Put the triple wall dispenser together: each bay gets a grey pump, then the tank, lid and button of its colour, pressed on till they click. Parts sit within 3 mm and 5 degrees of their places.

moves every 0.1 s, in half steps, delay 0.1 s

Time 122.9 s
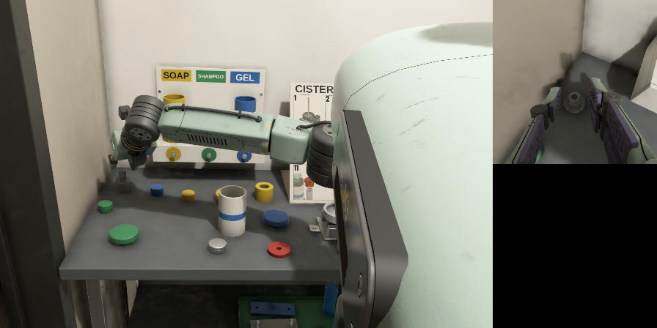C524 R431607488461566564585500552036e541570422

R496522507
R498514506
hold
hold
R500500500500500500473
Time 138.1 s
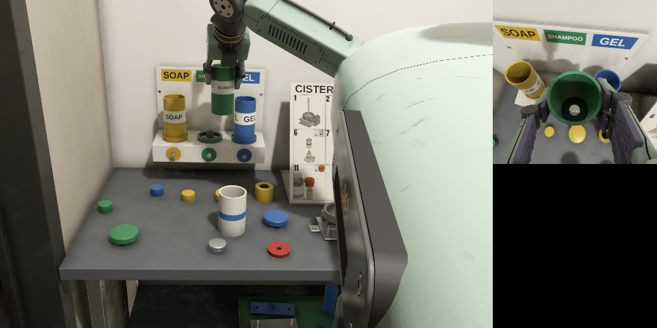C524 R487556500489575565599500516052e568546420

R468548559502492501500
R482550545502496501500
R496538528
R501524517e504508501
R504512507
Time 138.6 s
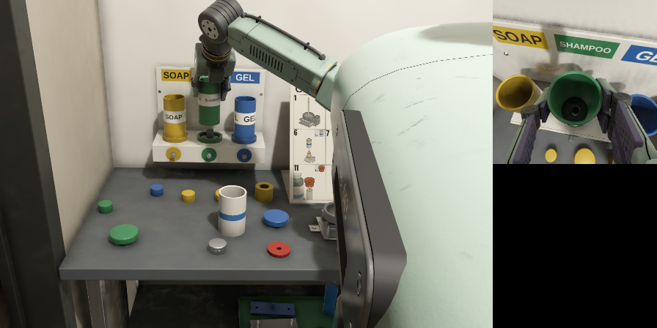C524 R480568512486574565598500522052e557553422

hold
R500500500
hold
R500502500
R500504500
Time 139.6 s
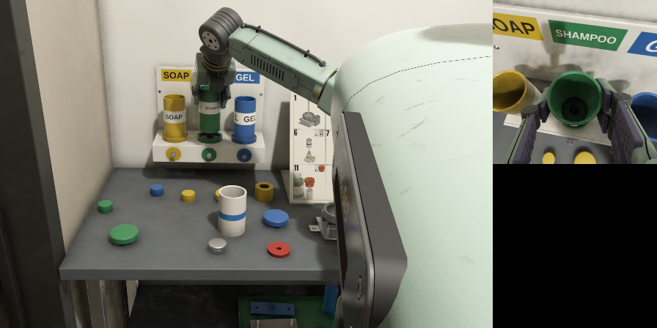C524 R480573513486574566598500522052e558555422

R502528501
R502524501
R499520502498498499500
R499520502496500499500
R501528504
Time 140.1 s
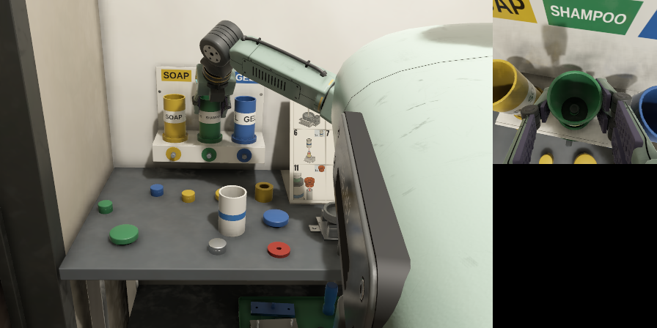C524 R480578513485574565598500522052e560559423

R501536504494500498500
R500542506492500498500
R500548506
hold
R502546509492502500500
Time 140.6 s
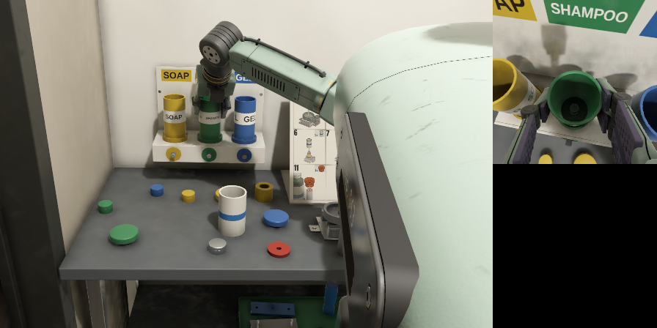C524 R480579513486574565598499522052e560559423

hold
hold
R500536506494500500500
R501526504496500501500
R499516502498500501500
R499506502499500502513
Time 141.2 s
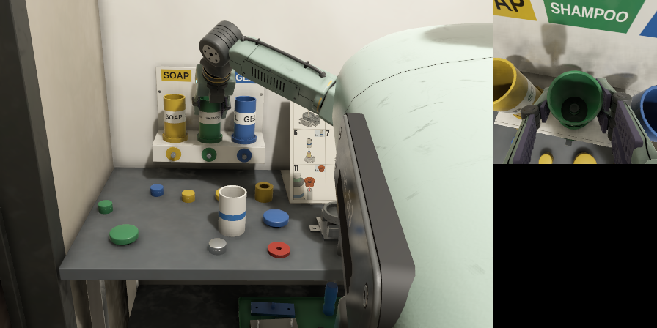C524 R480579513486575565598499522052e560559423

hold
R499500502
hold
R501496498
R502494494
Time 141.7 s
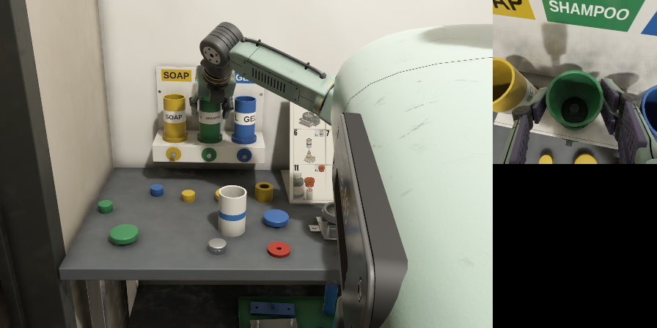C524 R480579513485575565598500522065e560560423

R504484487e511484497
R507470471
R509460455500500500509
R512464439500496500500
R512478426500494500500
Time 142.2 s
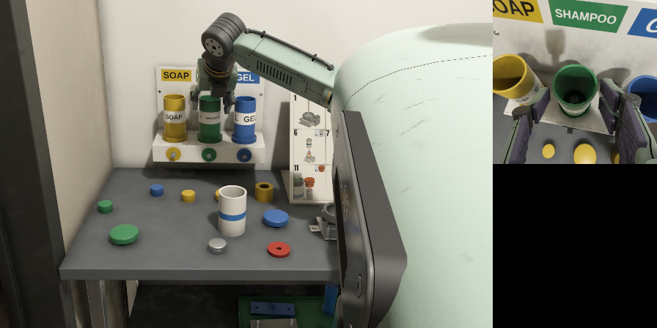C524 R482573507485574565598500522066e565556423

R505506420500490500500
R495530413502486501500e552508499
R485548412502484501500e546514499
R478552414500484500500
R472554412500484500500
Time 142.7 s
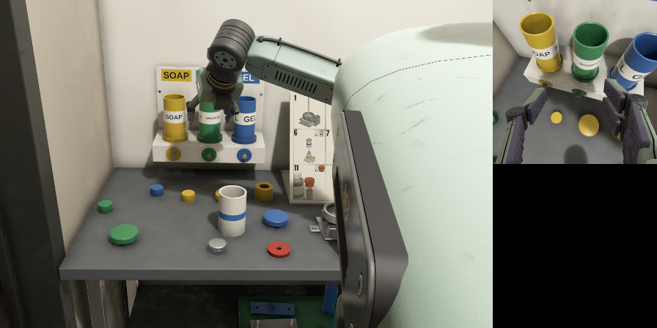C524 R482576485478572565595500532074e579556422

R469554414500484500500
R466554419500484500500
R461554422499484502500
R451554427499484502500e481520507
R442552435502484501500e469516507
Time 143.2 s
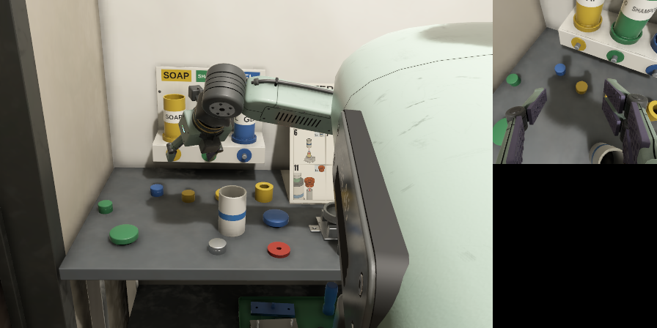C524 R473590462468571562589500546074e581563423

R433550436502482501500
R431544438502484501500
R435538437501484502500
R442538437501484502500
R451534448499488502500
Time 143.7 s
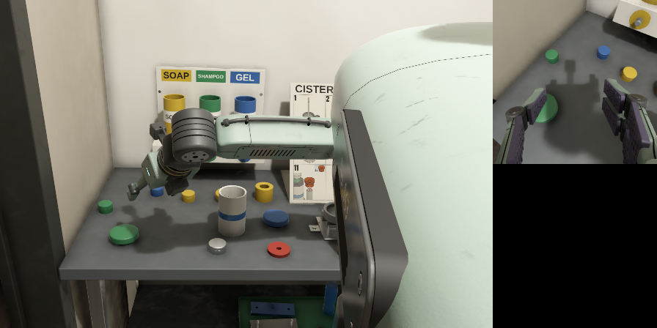C524 R455603444458570558581500559074e569568425

R462530459500492500500
R476524476
R486518490
R494510498
hold
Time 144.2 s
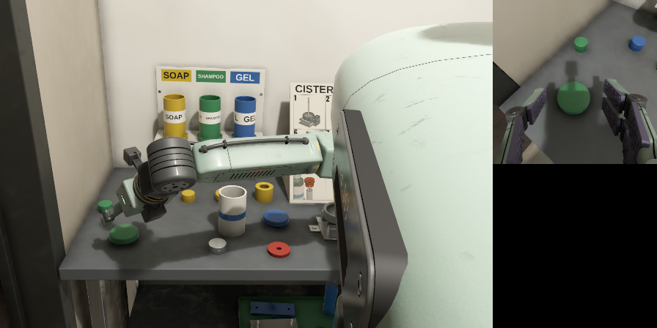C524 R446611434454569556577500564074e561572426

hold
R499502502
R499508502
R496516505
R494522507
R491526508
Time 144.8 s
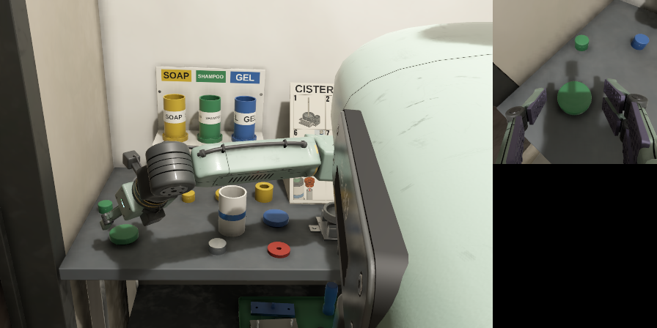C524 R446613435454569556577500564074e561574426

R491530510
R493526508
R496522507
R496516505e500500500
R497508503e500496500
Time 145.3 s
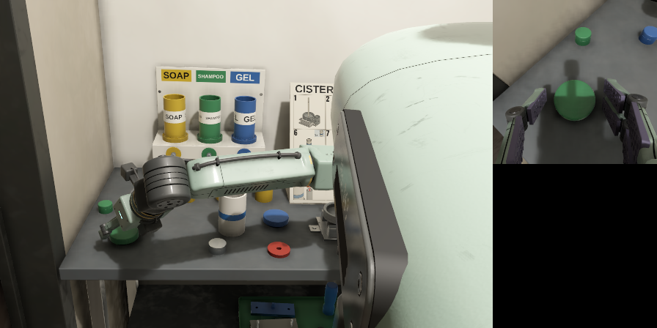C524 R444620437454570555577500564074e559577426

R498502501
hold
hold
R502500501500500500469
hold
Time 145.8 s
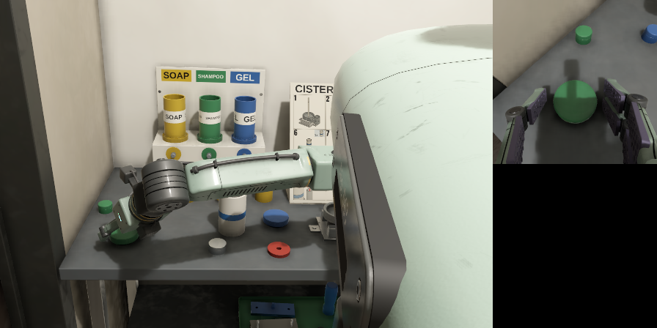C524 R443621438454569555577500564074e559577426

R500500500
hold
hold
hold
hold
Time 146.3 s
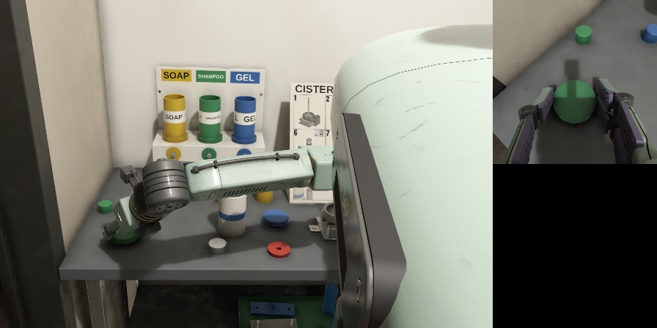C524 R443621438454569555577500564056e559577426

hold
hold
hold
R502490499
R504476499
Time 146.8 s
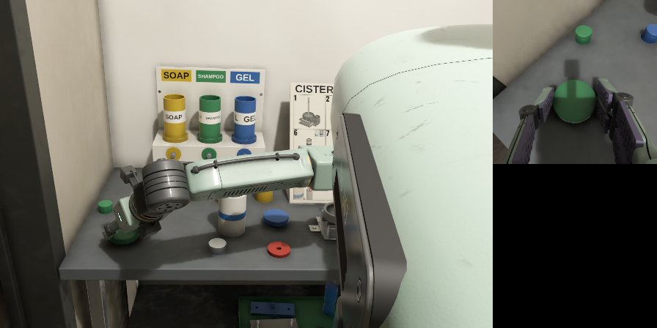C524 R443621438454569555577500564055e559577426

R508456507
R514440515
R526430533500504500500
R534426554500508500500
R536426567500510500500
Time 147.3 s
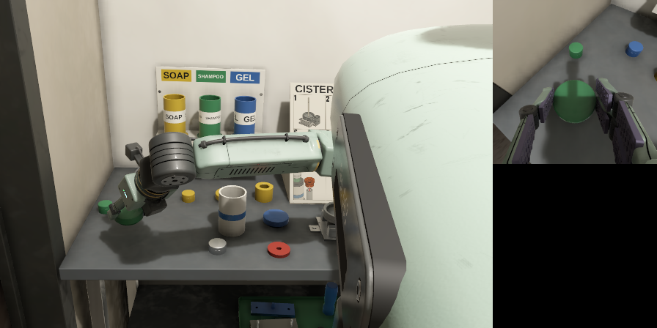C524 R447608441455569556578500563055e563571425

R535428573500512500500
R528428569500512500500
R526424568502512501500e506462493
R524424566502512501500e502460492
R524422566500514500500e498462491
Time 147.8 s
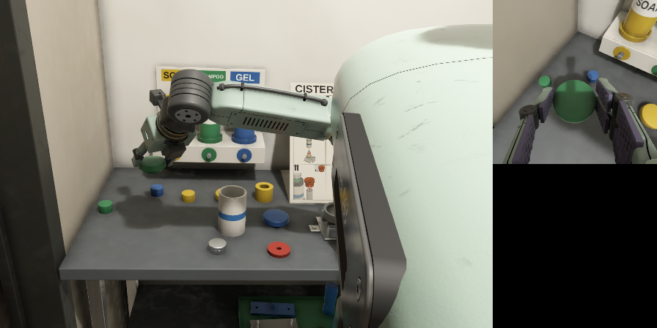C524 R456588460461570560584500555055e568562424

R528424569500514500500e494468492
R531426572502512501500e494468492
R537434572502512501500e498472491
R542440575500514500500e498476491
R547450579500514500500e493478494
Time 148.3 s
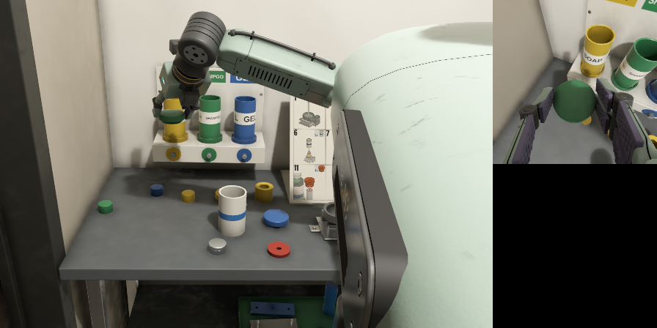C524 R464567479468570564590500544055e567553422

R549458581502514501500
R550470586502512501500
R548486585502512501500
R537502573502510501500
R525514557
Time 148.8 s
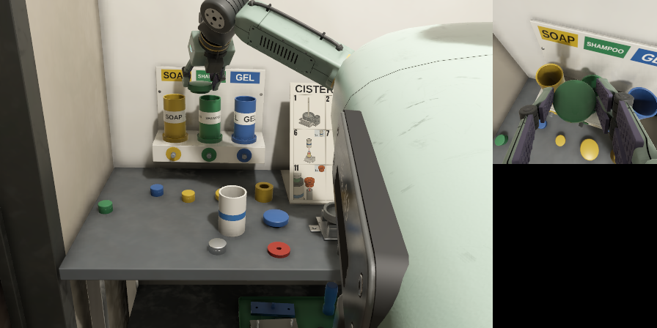C524 R477558502476570567594500533055e565550421

R514518538502502499500
R506516521
R500508508
R499504502
hold
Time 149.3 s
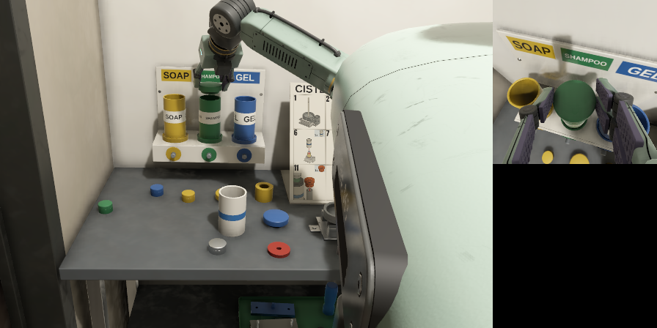C524 R481561511478569569595500531055e563552422

hold
R500504500
R501508498
R501514498
R500518500e506502502
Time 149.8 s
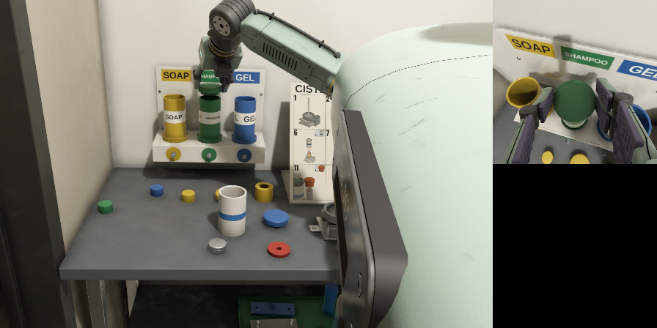C524 R481562511478569569595500531055e564553422

R499520502
R500518500
R501520502498502501500
R501522502494502498500
R501530504
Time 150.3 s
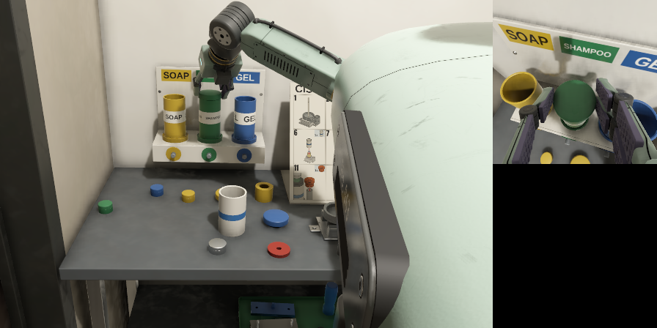C524 R481566511478569569595500530055e565555422

R500536506492500498500
R500540506
R502546509492500498500
hold
hold
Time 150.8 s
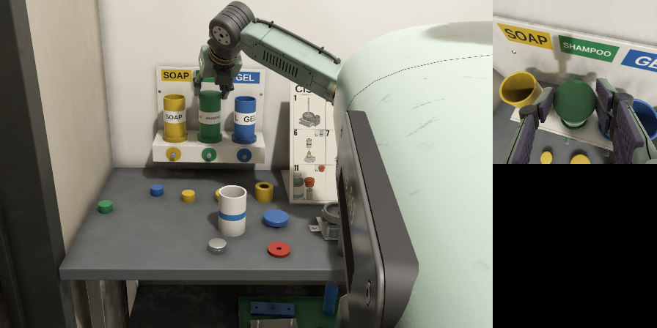C524 R481566511478570568595500530055e565555423

R500536506
R501526504496500499500
R499516502
R499510502498500499513
R499508502
hold
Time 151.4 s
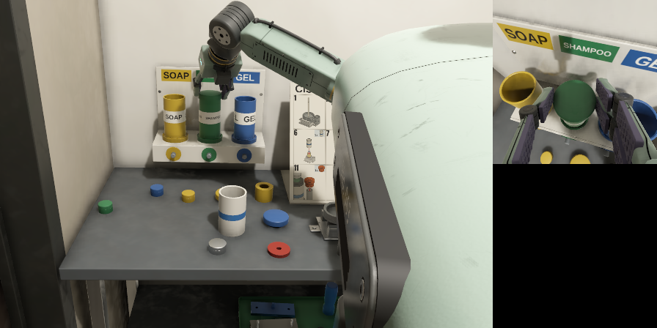C524 R481566511478570568595500530056e565555423

hold
hold
hold
R501498498
R502490492
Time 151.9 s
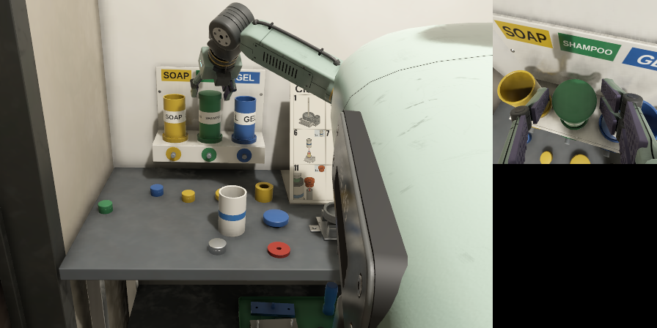C524 R481567511478570568595500531068e565555423

R506482487
R516472475
R530466463500500500506e542476492
R550472450
R568486439
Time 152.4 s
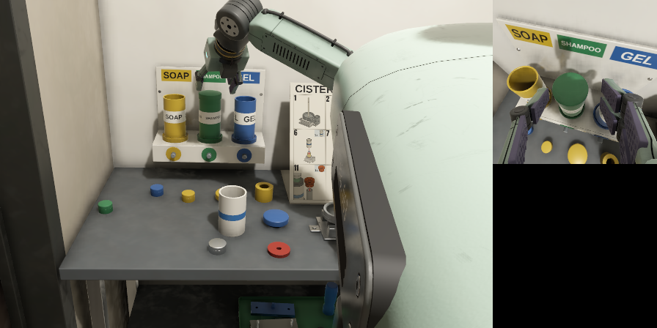C524 R486560504478570568595500530071e570552422

R571500431498502499500
R571512423
R562520418e584504477
R557526415496502499500e581506474
R553532412e573508474
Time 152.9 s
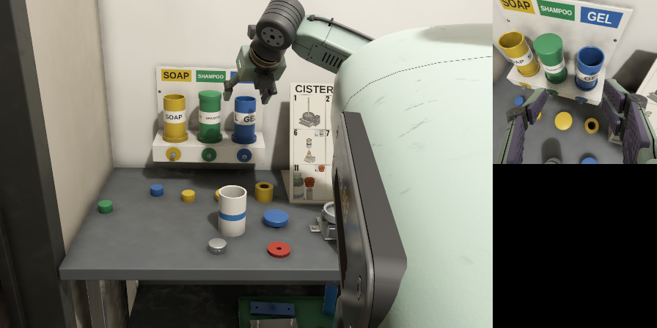C524 R504562484479570569596500529074e595552417

R548536414
R548542414496500499500
R546550416
R544560423496502499500
R539568432
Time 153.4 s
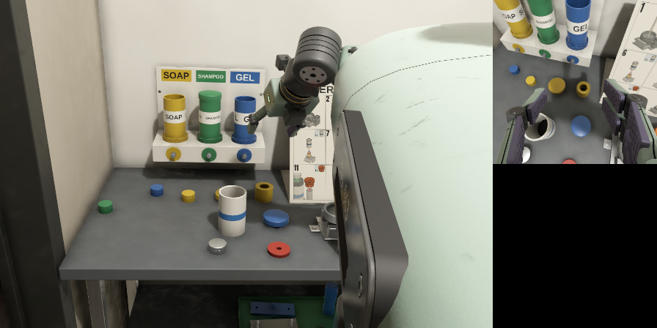C524 R517573461480570568596500529074e614557409

R533586445496502499500
R525594466e534546485
R514600489496500499500e524544490
R505600506496500499500
R499584516
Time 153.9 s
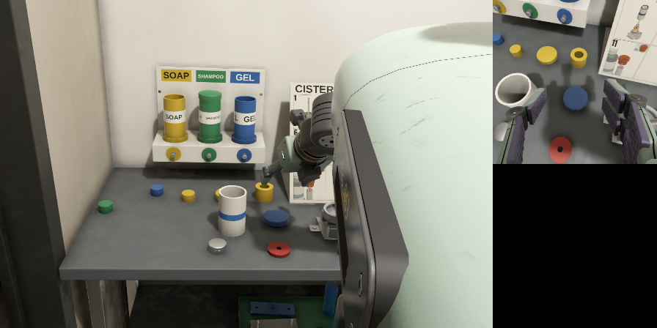C524 R524597451481572567596500528074e624568405

R497564518
R496542513
R498526508
R499512504
R499502502
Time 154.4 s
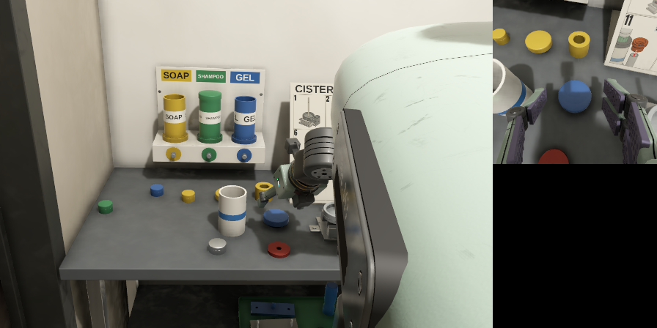C524 R523611455481572566596500528074e624576405

hold
hold
R499502502
R499508504
R498516506
R497522510
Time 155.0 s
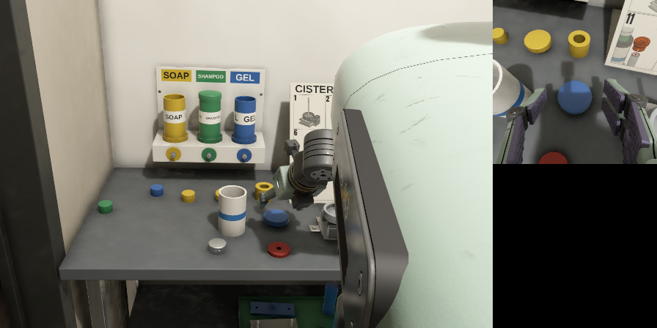C524 R523612455481572566596500528074e624577406

R497526512
R497530512
R497528510
R497520510
R498514508
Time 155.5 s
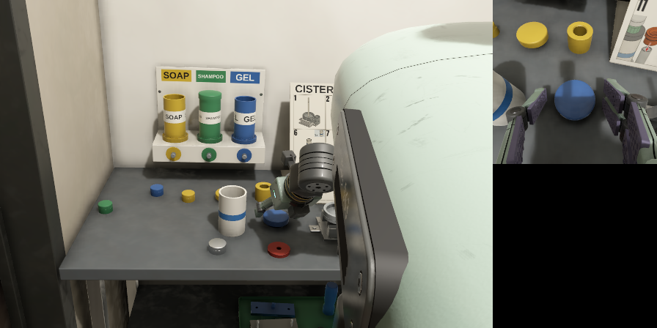C524 R522619458481572566596500528074e623581406

R499508504
hold
R502502501
R502500501500500500469
R500500500
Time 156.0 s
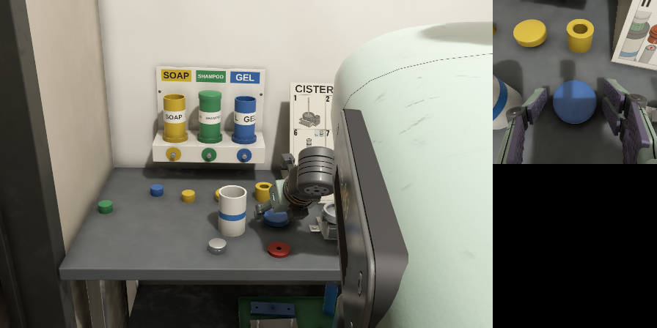C524 R522621459481572566596500528074e623582407

hold
hold
hold
hold
hold
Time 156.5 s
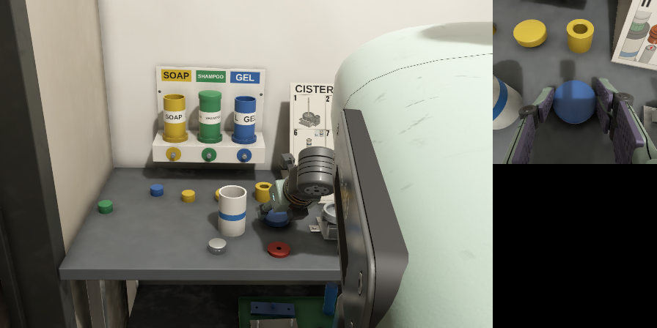C524 R522621459481572566596500528055e623582407

hold
hold
hold
R501490498
R501478498
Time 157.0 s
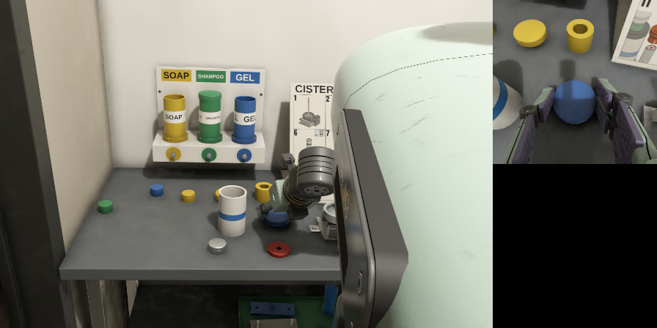C524 R522621459481572566596500528055e623582407

R498458501
R493440508
R487424521500502500500
R484412533
R479410542
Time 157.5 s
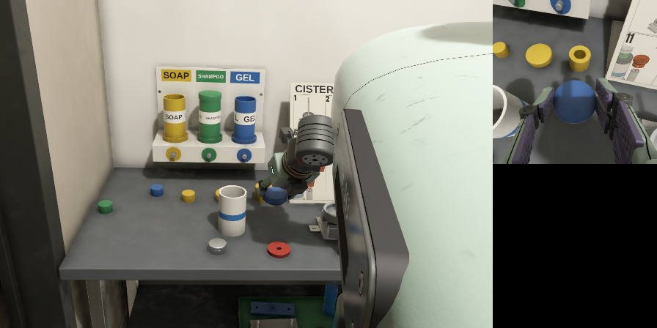C524 R520605462482573566596500527055e621575408

R477414549500502500500
R480416554
R482416555502502501500e461452513
R483416556502502501500
R483418556502502501500
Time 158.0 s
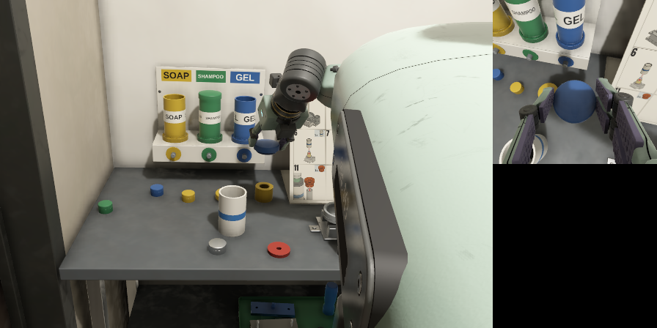C524 R515581476483573566597500525055e610562413

R482420559
R481422563502502501500
R476428566
R470436572502504501500
R465458577e423474513
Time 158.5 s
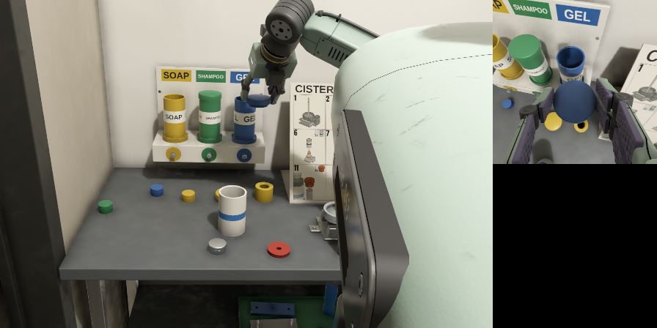C524 R509560494484573566597500524055e596552417

R465482577e428486512
R476506568
R488524553
R498528535
R501522519502502501500
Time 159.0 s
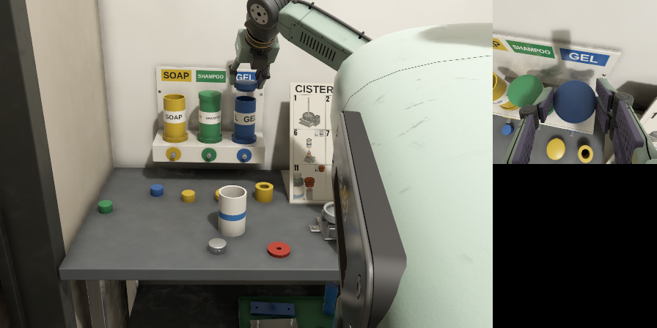C524 R502559511484573567597500523055e579550420

R502512507
hold
hold
hold
R500506500
R500510500
